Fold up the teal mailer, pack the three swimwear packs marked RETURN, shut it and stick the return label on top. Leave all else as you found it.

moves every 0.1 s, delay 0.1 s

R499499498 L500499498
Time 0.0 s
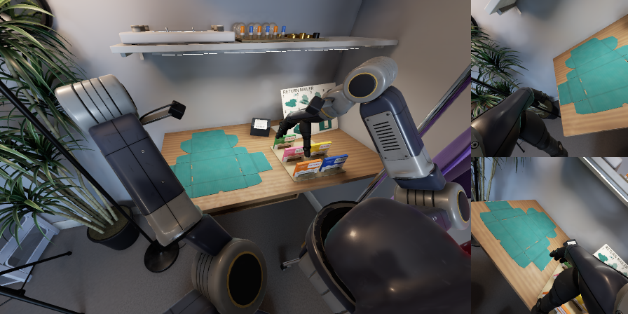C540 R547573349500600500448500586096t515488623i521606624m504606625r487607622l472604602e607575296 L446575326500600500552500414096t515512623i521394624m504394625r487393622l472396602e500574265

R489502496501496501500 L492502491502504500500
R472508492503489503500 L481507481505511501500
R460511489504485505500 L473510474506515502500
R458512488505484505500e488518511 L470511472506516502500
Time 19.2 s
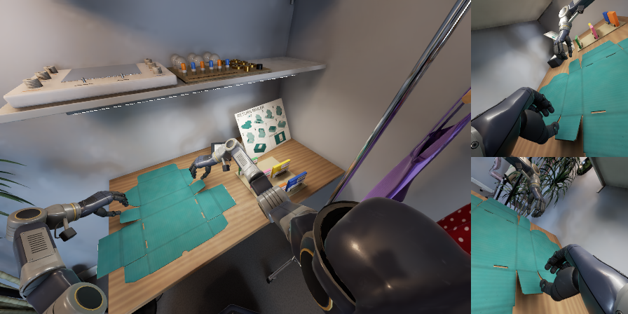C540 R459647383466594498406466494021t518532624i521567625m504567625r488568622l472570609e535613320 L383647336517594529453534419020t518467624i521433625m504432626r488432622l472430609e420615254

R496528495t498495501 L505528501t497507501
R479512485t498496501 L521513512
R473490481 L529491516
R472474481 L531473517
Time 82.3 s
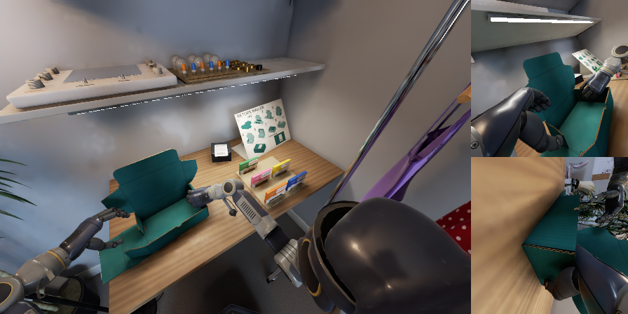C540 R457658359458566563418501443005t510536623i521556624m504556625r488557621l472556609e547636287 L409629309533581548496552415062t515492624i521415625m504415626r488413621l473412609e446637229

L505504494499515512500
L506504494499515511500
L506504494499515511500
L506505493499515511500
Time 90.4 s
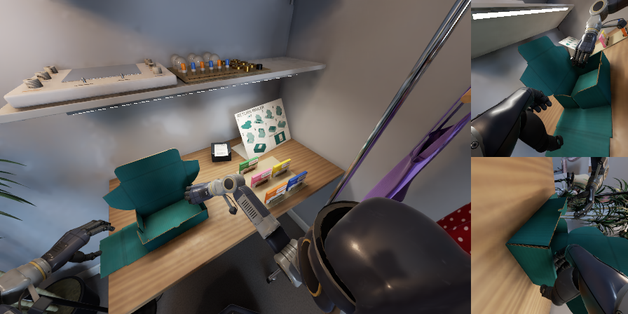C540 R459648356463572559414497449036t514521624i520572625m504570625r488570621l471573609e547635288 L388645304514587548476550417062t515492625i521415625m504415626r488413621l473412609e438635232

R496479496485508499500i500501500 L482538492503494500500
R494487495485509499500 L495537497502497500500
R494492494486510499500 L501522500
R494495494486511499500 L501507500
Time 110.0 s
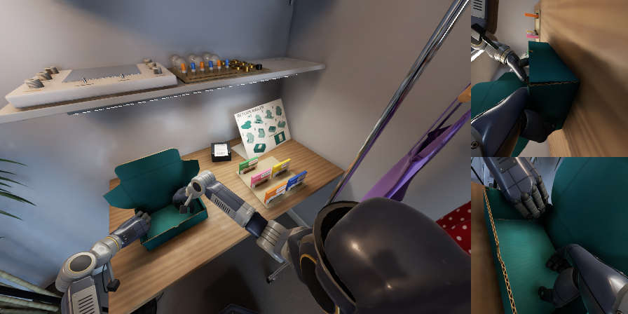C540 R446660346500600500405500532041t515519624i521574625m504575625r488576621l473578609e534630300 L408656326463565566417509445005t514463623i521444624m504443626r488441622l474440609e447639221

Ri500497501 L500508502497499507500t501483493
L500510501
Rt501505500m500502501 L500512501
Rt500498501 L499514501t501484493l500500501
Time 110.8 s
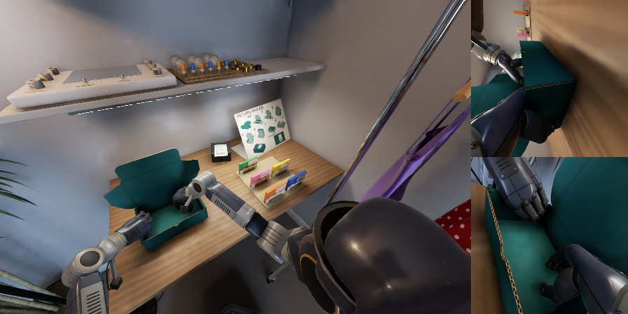C540 R445660347498600501405498533034t516526624i521574626m504576625r488576621l473578609e533631300 L407657327456564563417499444005t512463622i521444624m504443625r487443621l472442609e447639222

Rt499489501 L499525501
Rt499489501i501498500m501500501 L499525501
Rt499489501
Rt499489501m501499501
Ri500499500
Rt498490501
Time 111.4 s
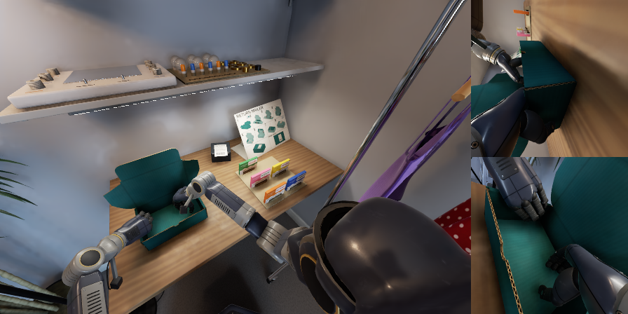C540 R445660347499600501406499533041t516520624i521574626m504576626r488576621l473578609e533631301 L407657327456565562418499443005t511463622i521444624m504443625r487443621l472443610e446639222

R502513498t498488500i500501499m500501500r500502500l500502500 Lt505485495i500505498m500505498r500501500
R502497498499501498500t498487500i500502499m500502500 Lt502494498i500502499m500502499
R502475499500504500500t499488500i500502499r500502500 L499524501t500501500i500499500m500499500r500499500l500499500
R499454502501506503500t500501500i500502500 L499522501t500502500i500498500m500498500r500498500l500498500
R499448502501506504500t501507500 L499520500t501502500i500496500m500496500r500496500l500496500
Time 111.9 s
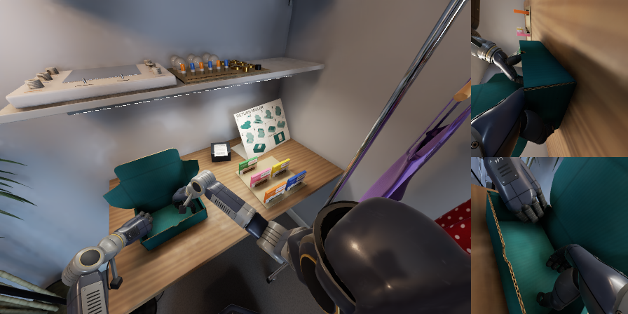C540 R447656346499600501407499536055t514507624i521576625m504578626r488578621l473580609e533630300 L407658327457566561418499443007t511465623i521444624m504443625r487443621l472444609e446639222

R507452506501509503500t501508500i500501501 L499509500t501502500i500495500m500495500r500495500l500495500
R518459512501513503500t501505500m500499500 L498496500t502510500i500489501m500488500r500491500l500489500
R530472518501515502500 L499477500502500498500t503510501r500490500l499487500
R541485521501517501500 L501460498498497492500i500493501l500490500e496495518
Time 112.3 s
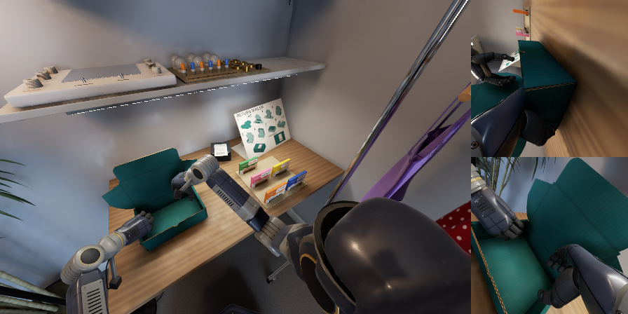C540 R451635348494600503413493549049t515514624i521578626m504578626r488578621l473580609e533628303 L407657326457567560417497444018t512469623i521437624m504437625r487437621l472437610e447639221

R547492521501518500500t500501500 L501457494495494488500t502503501i500497501l501495500
R547494523500518500500 L500463493494493486500t501501501r500498501
R545496525500517500500 L495473492495493485500
R543498527501515500500e513501498 L492481491496492485500
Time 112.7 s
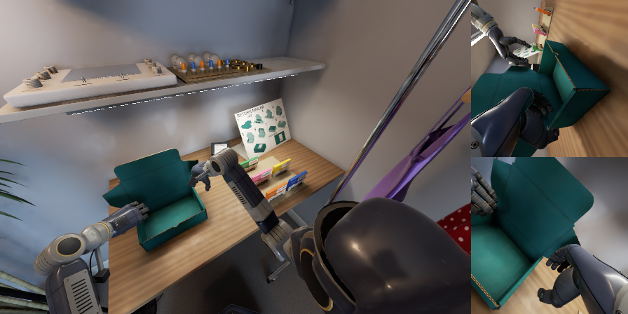C540 R467630356494600506427492567047t515515624i521578626m504577626r488578621l473580609e538630300 L408643324463576554421505439033t514477624i521430625m504430625r487429621l472427610e444636230

R542499529501512500500 L490487490496492485500
R541499531501510501500 L490489489497492485500
R538500533502507501500 L490491489498491485500
R536501536502504501500 L489492488498491485500
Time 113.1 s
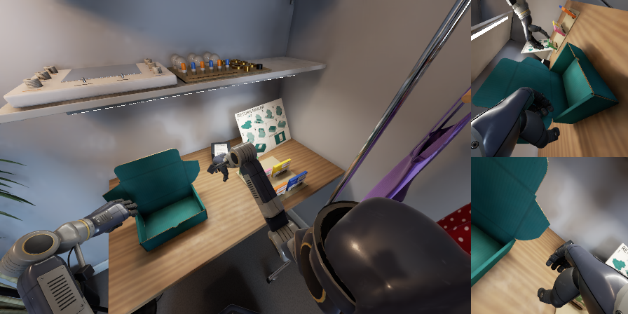C540 R489629371494600508444490582047t515516624i521578626m504577626r488578621l473580609e544630299 L404635319478587544433520428033t514477624i521430625m504430625r487428622l472427610e441634235

R535502538502502501500 L489492488498492485500
R534503538502501501500 L489492489497492486500
R534503538503501501500 L489492489497491486500
R534503538503501501500 L489491488498491485500
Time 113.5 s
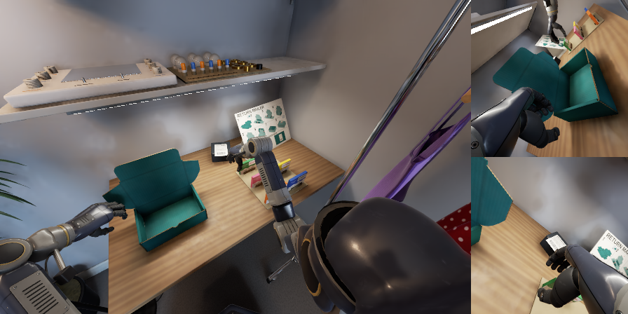C540 R504630388493599510448487584047t515516624i521578626m504577626r488578621l473580609e548627304 L400631314493592539449530419033t514477624i521430625m504430625r487428622l472427610e438633238

R534503538503500501500 L489492488498491485500
R532502537503500501500e512484517 L489492489498492486500
R521501525502501501500 L493495492498495490500
R509500509
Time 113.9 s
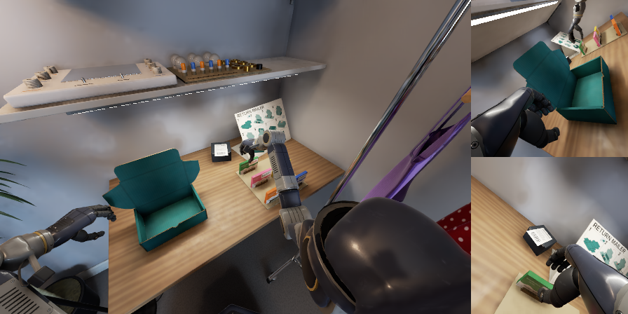C540 R518631405491599514448484584047t515516624i521578626m504577626r488578621l473580609e552622311 L396628310509593536468537413033t514477624i521430625m504430625r487428622l472427610e435631240

hold
hold
hold
hold
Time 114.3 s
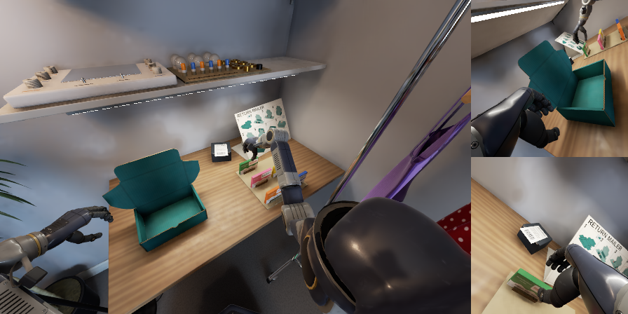C540 R521632408491598515449483584047t515516624i521578626m504577626r488578621l473580609e553621312 L395627309512593535471537412033t514477624i521430625m504430625r487428622l472427610e435631240

L500500498
R501498497
L500499497
hold
R500500498
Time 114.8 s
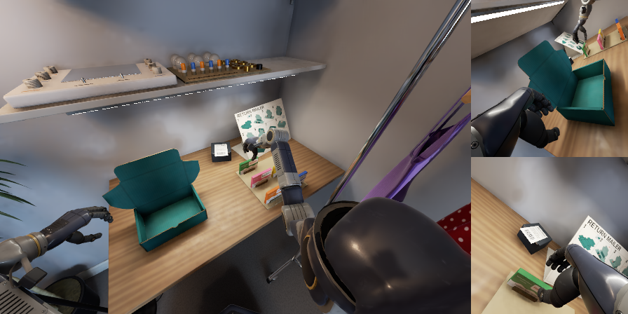C540 R521631407491598515449483584047t515516624i521578626m504577626r488578621l473580609e553621311 L395627308511593535471537412033t514477624i521430625m504430625r487428622l472427610e435631240

hold
R500500499t500502500i500497500m500497500r500498500l500499500
R501509500t500505500i500494500m500494500r500495500l500497500 L500500499
R502520501
R502524500t500504500i500494500m500494500r500495500l500496500
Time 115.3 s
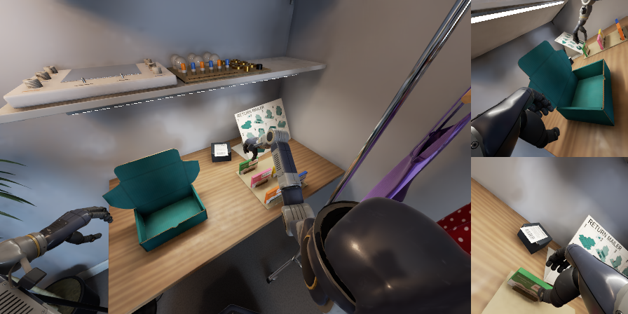C540 R521633407491598515449483584042t515518624i521575626m504574626r488576621l473579609e553621311 L395627308511593535471537412033t514477624i521430625m504430625r487428622l472427610e435631240

R501522499t500504500i500494500m500494500r500495500l499496500
R500520499t500504500i500494500m500494500r500495500
R500519499t500504500i500494500m500494500r500495500l500496500
R500512499t500504500i500494500m500494500r500495500l500495500
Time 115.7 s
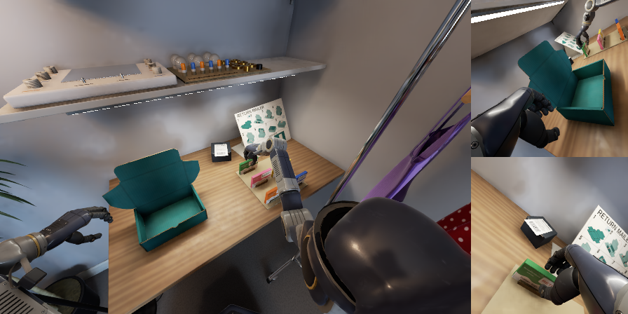C540 R522642408491599515449483584031t515522624i521568626m504568626r488570621l472574609e552624308 L395627308511593535471537412033t514477624i521430625m504430625r487428622l472427610e435631240

R500504499t500505500i500494500m500494500r500495500l500495500
R500500499t500505500i500494500m500494500r500495500l500495500
Rt500505500i500493500m500494500r500495500l500495500
Rt500505500i500498499m500499499r500495500l500494500
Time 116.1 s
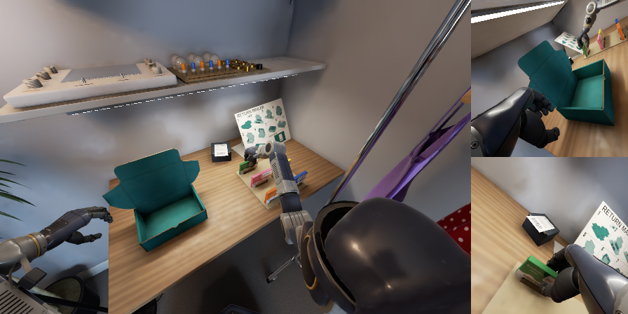C540 R522647408491598515449483584019t515527625i521561626m504561626r488564621l472569609e552625307 L395627308511593535471537412033t514477624i521430625m504430625r487428622l472427610e435631240

Rt500505500r500495500l500494500
Rt500505500r500495500l500494500
Rt500502499i500497499m500498499r500499500l500492500
Rt500507498i499494499m500496499r500497499l500498500
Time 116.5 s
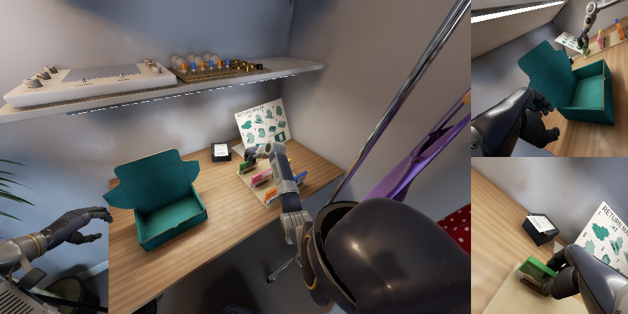C540 R522647408491598515449483584012t515533625i521560625m504560626r488559622l472561610e552625307 L395627308511593535471537412033t514477624i521430625m504430625r487428622l472427610e435631240

Rt501514495i499491497m500494498r500496498l501497499
Rt501518494i499491497l501497499
Rl501497499
R501498498i500491497l501498499
R501491498
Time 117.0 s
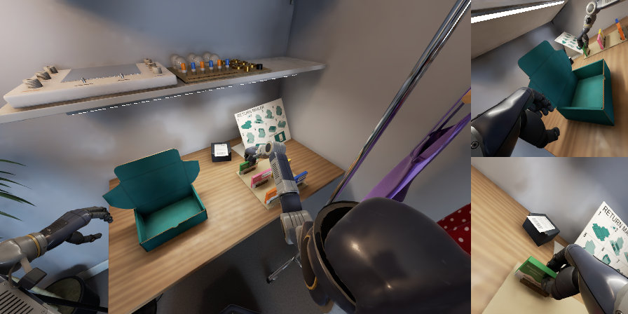C540 R522647408491598515449483584009t515534624i521557625m504558625r487558622l472559610e552625307 L395627308511593535471537412033t514477624i521430625m504430625r487428622l472427610e435631240

R501480499
R501472500
R500472499r501498499l500499500
R499465498
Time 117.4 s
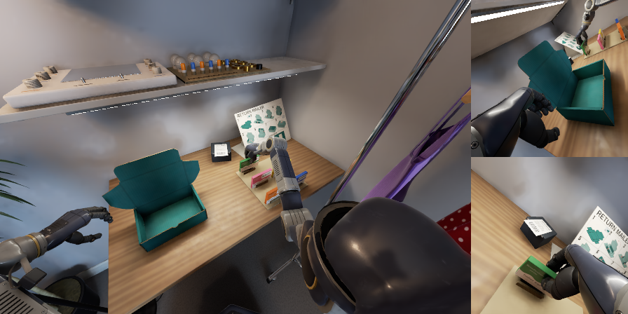C540 R522640408491598515449483584009t516533624i521557625m504558625r487557621l473558609e552623309 L395627308511593535471537412033t514477624i521430625m504430625r487428622l472427610e435631240

R498455497
R490459486498499499500
R480471472496498498500
R472484463496497497500
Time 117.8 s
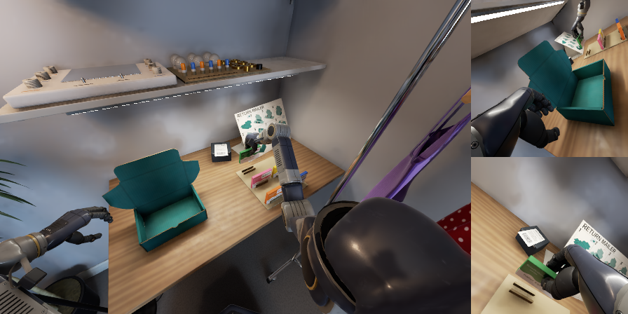C540 R520624405491599514449484584009t516533624i521557625m504558625r488557621l472558609e553619313 L395627308511593535471537412033t514477624i521430625m504430625r487428622l472427610e435631240

R469493459495497496500e494506495
R469499458494497496500e494506495
R469499458494497497500
R469499458494497497500
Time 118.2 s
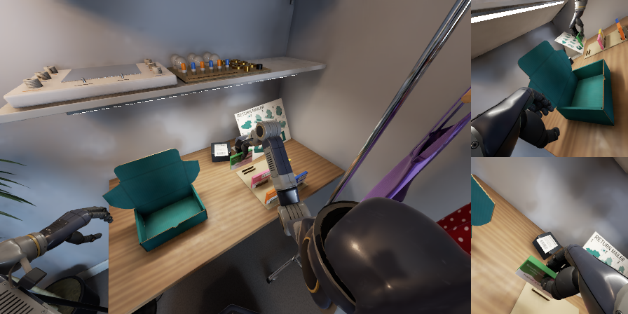C540 R510620391496600508445491583009t516533624i521557625m504558625r488557621l472558609e550621312 L395627308511593535471537412033t514477624i521430625m504430625r487428622l472427610e435631240

R469499458494497496500
R468499459494497496500
R466499461494497497500
R463500464494498497500
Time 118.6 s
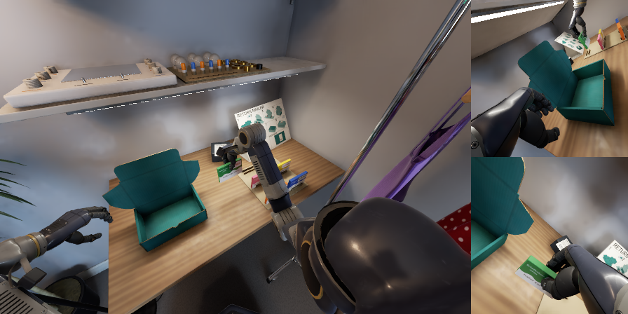C540 R494619371501600498441502581009t516533624i521557625m504558625r488557621l472558609e545623310 L395627308511593535471537412033t514477624i521430625m504430625r487428622l472427610e435631240

R461501467494499496500
R458502470494499496500
R456502473494499496500
R455503474493499496500e473487509
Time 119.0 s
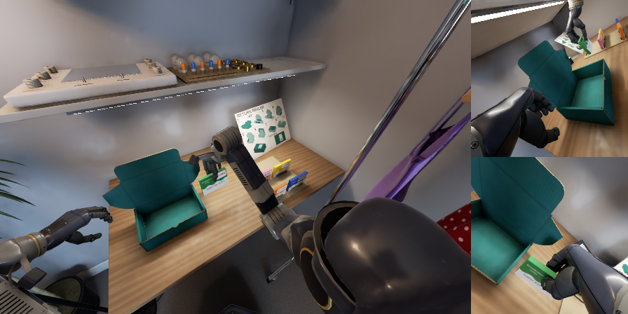C540 R477620356507599490440512579009t516533624i521557625m504558625r488557621l472558609e535621312 L395627308511593535471537412033t514477624i521430625m504430625r487428622l472427610e435631240

R455503475494500496500
R456503476494500497500
R456503476494500497500
R457506476493500496500
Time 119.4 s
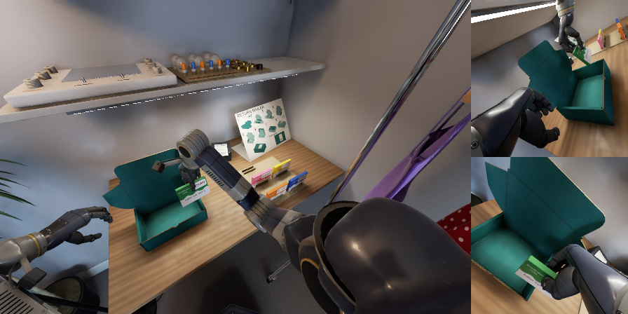C540 R458622345513597480440524577009t516533624i521557625m504558625r488557621l472558609e523616315 L395627308511593535471537412033t514477624i521430625m504430625r487428622l472427610e435631240

R459512476493500496500
R469524481492500495500
R482536486491500495500
R494543492491500495500
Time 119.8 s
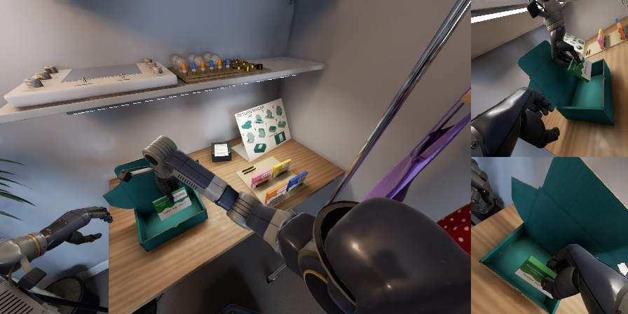C540 R441628335520593469443537573009t516533624i521557625m504558625r488557621l472558609e510611313 L395627308511593535471537412033t514477624i521430625m504430625r487428622l472427610e435631240

R501546495491500495500
R503538497494500497500m500497499r500499500l500499500
R502526498498500499500
R501513499
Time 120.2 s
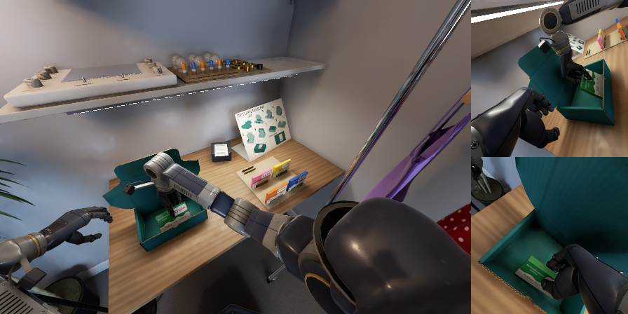C540 R439646332527586458446550568009t516533624i521557625m504558625r488557621l472558609e509614309 L395627308511593535471537412033t514477624i521430625m504430625r487428622l472427610e435631240

hold
hold
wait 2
R502499500
R503499500
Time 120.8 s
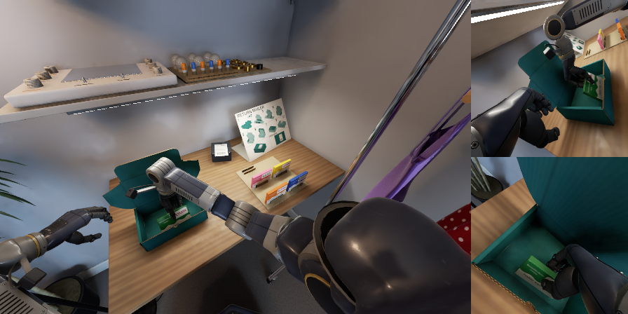C540 R439650332527587458446550568009t516534624i521558625m504558625r488558621l472557609e510615308 L395627308511593535471537412033t514477624i521430625m504430625r487428622l472427610e435631240

hold
R501499500
R501499500
hold
R501499500501500501500t500511497i500494498m500498500
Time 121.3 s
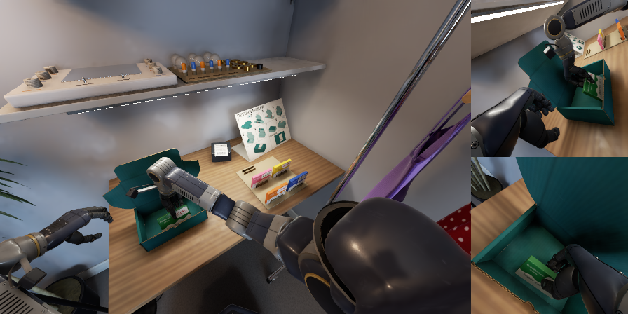C540 R440650332527587458446550568009t516534624i521558625m504558625r488558621l472557609e510615308 L395627308511593535471537412033t514477624i521430625m504430625r487428622l472427610e435631240

R500499501503500502500t500502500i500499500m500499500r500499500
R500499501506501503500t500499500i500501500m500501500r500501500l500501500e507503501
R500501501508501505500t500498500i500503500m500503500r500503500l500503500
R500503502509500506500t500497500i500504500m500504500r500505500l499504500
